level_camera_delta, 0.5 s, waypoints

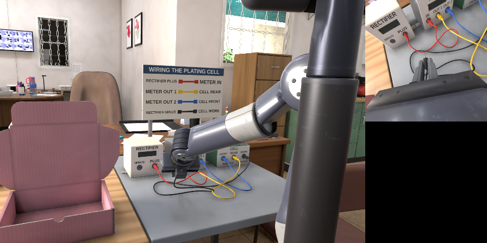R -8 322 830, -10 65 76, 99 0 14, 12. Base. Camera 396, 1 18 98, 100 -3 0

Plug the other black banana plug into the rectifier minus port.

R390521564500469501489 B500500500
